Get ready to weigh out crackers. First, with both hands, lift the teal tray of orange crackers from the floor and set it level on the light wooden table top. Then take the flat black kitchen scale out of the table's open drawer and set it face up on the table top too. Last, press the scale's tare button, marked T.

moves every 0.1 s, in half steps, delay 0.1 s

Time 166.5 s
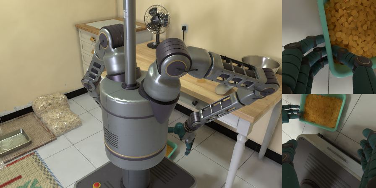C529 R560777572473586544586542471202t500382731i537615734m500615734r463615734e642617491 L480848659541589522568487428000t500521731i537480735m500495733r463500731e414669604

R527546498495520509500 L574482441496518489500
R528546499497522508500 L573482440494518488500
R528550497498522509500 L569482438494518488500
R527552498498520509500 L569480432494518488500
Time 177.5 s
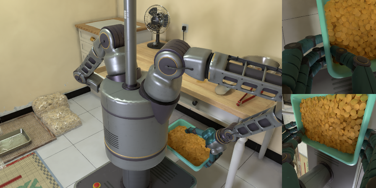C529 R591747528471578556557561445202t500382731i537619733m500618733r463617733e639591419 L543766586552582524548495412000t500517730i537476738m500492734r463498732e401659606

R452420444497522510500 L513420457494528501500e531454568
R445424434499524512500 L516422451492532501500e545446579
R446428432500524513500 L520426449492534501500e559442580
R450432430502526514500 L526430444493534499500e575448577
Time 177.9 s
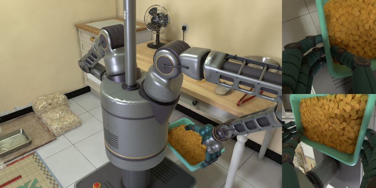C529 R583733514477579556544560433202t500382731i537619733m500618733r463617733e628580399 L544751578551586509531491405000t500517730i537476738m500492734r463498733e407647623

R460432425502526514500 L533430435494534501500e590456570
R471436421503524512500 L544434425494532501500e605474557
R481440417504522511500 L553436420494530501500e615488545
R494448417504520508500 L562444414496528499500e625508529
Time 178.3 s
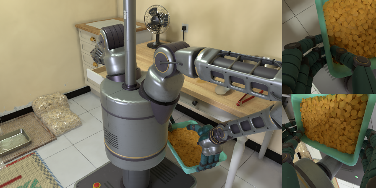C529 R578721496483579558526561425202t500382731i537619733m500618732r463617733e608567378 L551739565546588493511487401000t500517730i537476738m500491734r463498733e426635641

R505452420505520507500 L568450411497526498500e627520513
R517456424505516504500 L572454409499522494500e625530499
R522456426506514502500 L570454410501518493500e620534487
R526450429504510501500 L566448409499516492500e613536479
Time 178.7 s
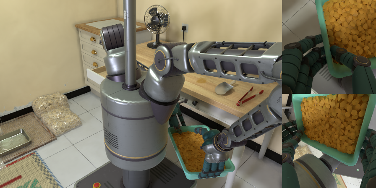C529 R581712476489579560513561422202t500382731i537620732m500618732r463617733e593547372 L564731549541590485496486401000t500517730i537476738m500491734r463498733e454637646

R524442430504508501500 L559440409498514493500e608532473
R522434433504506501500 L549432409498512493500e606530466
R522426436506506499500 L545424411499510492500e602526464
R520422439 L538420413e602522461
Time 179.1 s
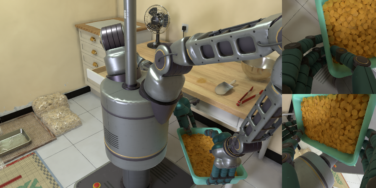C529 R587701459493579561507561421202t500382731i537620732m500618732r463617733e587527377 L576720533539590482489485402000t500517730i537476738m500491734r463498733e479642643

R519418441506502499500 L534416415499508492500e603518456
R519416444506502502500 L533416416e602516451
R519414444 L530414417e603512446
R518412445 L526410419497504490500e603506441
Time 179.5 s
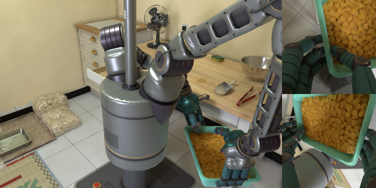C529 R593686443495579561505561421202t500382731i537620732m500619732r463617733e582508387 L584705518538590481487485402000t500517730i537476738m500491734r463498733e501645635

R515410448 L522408420e602500438
R515410456 L520408429e598494437
R515410461 L519408434e600468447
R518404474507498501500 L521402448e609412471
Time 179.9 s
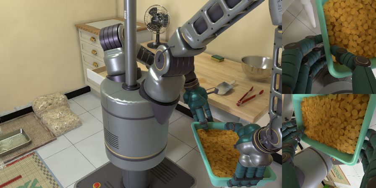C529 R597668430495580560505561421202t500382731i537620732m500619732r463617733e577493399 L589687504538590481486485402000t500517730i537476737m500491734r463498733e522645623

R521396486 L521394460500502490500e612358494
R519394508507496501500 L519392482500500490500e585348508
R519398525507494501500 L516394500497500490500e545388510
R519404548507494501500 L513400523496500492500e511430519
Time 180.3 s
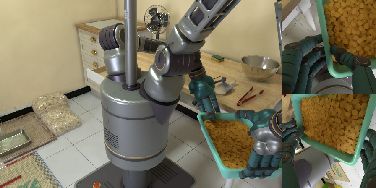C529 R603648426495580560506560420202t500382731i537621732m500619732r463618732e572482412 L593667499540590483488486402000t500517730i537476738m500491734r463498733e544620621

R518406568510494500500 L512404540498500493500e491450528
R516412584510494500500 L511412557499498492500e473456537
R514420592510494500500 L509420566499498492500e461460543
R511432603510492500500 L505430575502496491500e455468544
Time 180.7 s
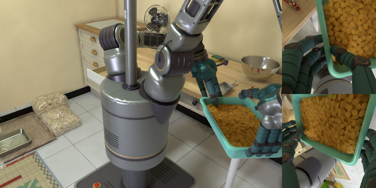C529 R608631437494580559508560420202t500382731i537621732m500619732r463618732e566471430 L596650511540590483490485402000t500517730i537476738m500491734r463498733e542608628

R508438606510492500500 L502436578
R509442609510494500500 L501440582501498493500
R506446612510494500500 L500446584501496493500e436482546
R505450613510494500500e472488542 L500450587502496494500e438488540
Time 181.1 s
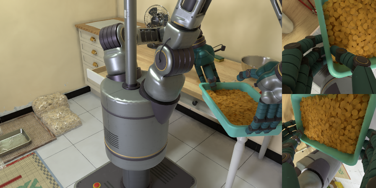C529 R611619457491580559512560421202t500382731i537621732m500620732r463618732e559465445 L596638530542590484494485401000t500517730i537476738m500491734r463498733e529602640

R504452615510494500500e476488534 L499452586503496492500e435490538
R503454616510494500500 L498454587503496492500e429486536
R500460617510494500500 L494460589503496492500e427490532
R498464618510494500500 L491462589502494494500e427494529
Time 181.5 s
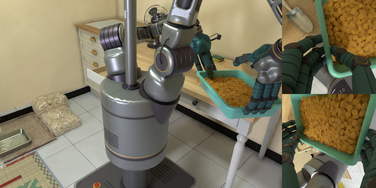C529 R614611478489581558515559421202t500382731i537622732m500620731r463619732e551462457 L596630550542589486498486401000t500517730i537475738m500491734r463498733e513600649

R498466618510492500500 L489464588503494492500e427494524
R497468617510490500500 L486468589503494492500e411468529
R496472619510492500500 L485474590503492492500e402452530
R493476622510492500500e507500485 L482476590503492492500e407468524
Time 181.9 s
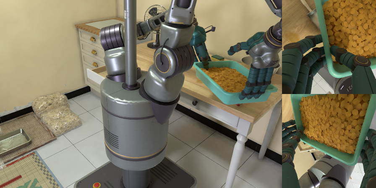C529 R615606501485580558520559422202t500382731i537622731m500621731r463619732e546460462 L594625572543589489504487401000t500517730i537475738m500491734r463497733e495598656

R492482621510490500500e518498474 L478482590503492492500e418496514
R492484621511490499500e533498465 L476482588503492492500e420506508
R488492618510490500500e540510462 L473492586505490494500e425512505
R487494620510490500500 L470496586505490494500e427512499
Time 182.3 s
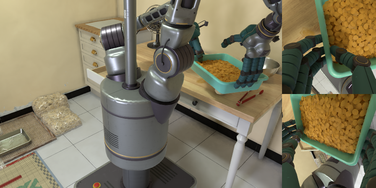C529 R615604524481580557525560424202t500382731i537623731m500621731r463620732e547460460 L589623593544589493511488401000t500516730i537475738m500491735r463497733e475595660

R486498619510490500500 L469498585507490495500e428512497
R483502612510490500500 L469504575507490495500e434512494
R485504597510492500500 L472504562507490495500e442512493
R485504587510492500500 L475506551507490495500e449512493
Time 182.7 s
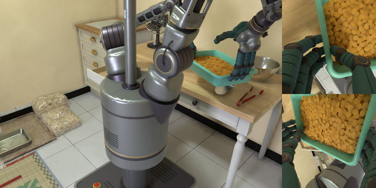C529 R613606546477580555531560426202t500382731i537623731m500621731r463620732e560464449 L582625613544590499519489402000t500516730i537475738m500491735r463497733e458598660

R484506584510492500500 L473508550507490495500e453512491
R485508587510492500500 L473510550507490495500e452514490
R482512588509492502500e626572466 L472512552507492495500e455516490
R481516592509492502500e630582483 L470516555507490495500e451518487
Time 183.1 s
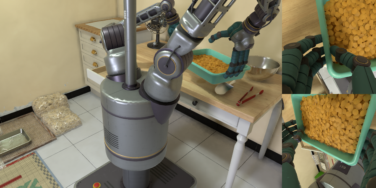C529 R612610561473580554536560429202t500382731i537623731m500621731r463620732e581476437 L576629627544590504527491404000t500516730i537475738m500491735r463497733e446601658

R479520598509490502500e631588501 L465520557507488495500e448520482
R478522600507490501500e622588522 L464524556507488495500e448522479
R477522597507490501500e603574543 L467524555507490495500e452522480
R477524597507490501500e586562562 L467528555507490495500e456524478
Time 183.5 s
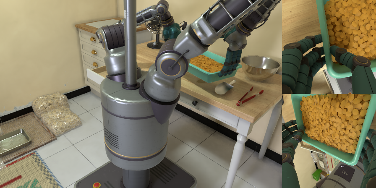C529 R609616579468580552542560432202t500382731i537623731m500621731r463620732e606491439 L568635641543590510536493407000t500516730i537475738m500491735r463497733e434605655

R476530601507490501500e579560577 L467532558508488496500e455526480
R476536605507490501500 L465538561508488496500e454528474
R477540604507490501500 L466542560508488496500e455530473
R477544597507490501500 L468546554507488495500e461534472
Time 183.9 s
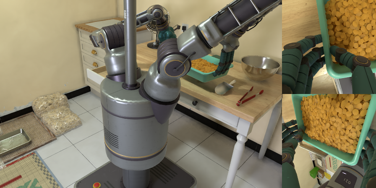C529 R606625599464579549548561437202t500382731i537623731m500621731r463620732e622503455 L559644657540590515545495411000t500516730i537474738m500491735r463497733e424610650

R477546584507492501500 L477548543507490495500e470534474
R481544566507494501500 L482544532509494495500e476532476
R484538549 L490540515509496495500e485530478
R487534533 L498532503e492530481
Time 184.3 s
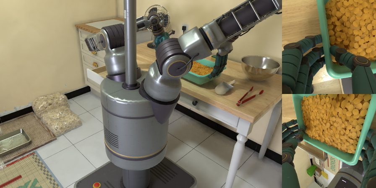C529 R603637614460579547552561441202t500382731i537623731m500621731r463620732e632515472 L553657669538590519552496414000t500516730i537474738m500490735r463497733e416616645

R490522520 L502522494e498522486
R489510511504500501500 L506510489507502495500e503516492
R489500507 L508504486
R491498508 L508504486
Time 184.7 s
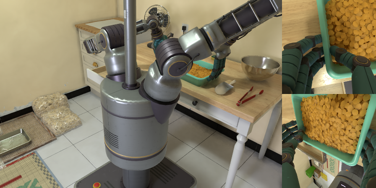C529 R603643616461579547553561441202t500382731i537621732m500620732r463619732e634518477 L552661670539590521553497415000t500515730i537474738m500490735r463497733e414620643

hold
hold
hold
hold
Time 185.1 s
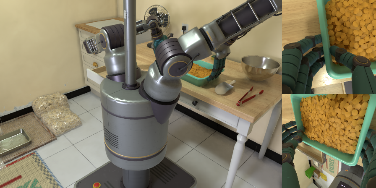C529 R603643616462580547553560440202t500382731i537621732m500620732r463619732e633518478 L552661670539590521553497415000t500515730i537474738m500490735r463497733e414620642

hold
hold
hold
hold
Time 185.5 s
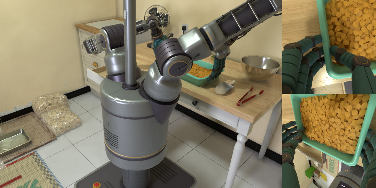C529 R603643616462580547553560440202t500382731i537621732m500620732r463619732e633517478 L552661670539590521553497415000t500515730i537474738m500490735r463497733e414620642

hold
hold
hold
hold
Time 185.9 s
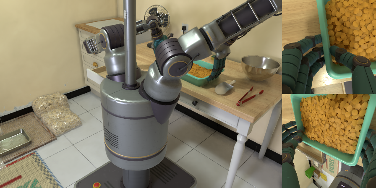C529 R603643616462580547553560440202t500382731i537621732m500620732r463619732e633518478 L552661670539590521553497415000t500515730i537474738m500490735r463497733e414620643

hold
hold
hold
hold
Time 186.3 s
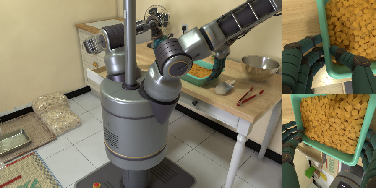C529 R603643616462580547553560440202t500382731i537621732m500620732r463619732e633518478 L552661670539590521553497415000t500515730i537474738m500490735r463497733e414620643

hold
hold
hold
hold
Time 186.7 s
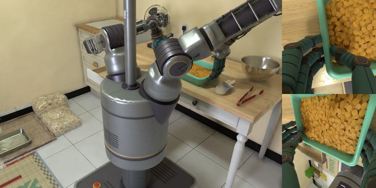C529 R603643616462580547553560440202t500382731i537621732m500620732r463619732e633518478 L552661670539590521553497415000t500515730i537474738m500490735r463497733e414620643

hold
hold
hold
hold
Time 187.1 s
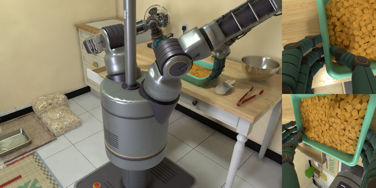C529 R603643616462580547553560440202t500382731i537621732m500620732r463619732e633518478 L552661670539590521553497415000t500515730i537474738m500490735r463497733e414620643

hold
hold
hold
hold
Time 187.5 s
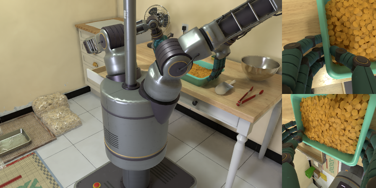C529 R603643616462580547553560440202t500382731i537621732m500620732r463619732e633518478 L552661670539590521553497415000t500515730i537474738m500490735r463497733e414620643

hold
hold
hold
hold
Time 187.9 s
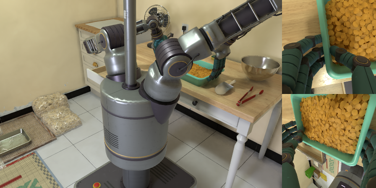C529 R603643616462580547553560440202t500382731i537621732m500620732r463619732e633518478 L552661670539590521553497415000t500515730i537474738m500490735r463497733e414620643

hold
hold
hold
hold
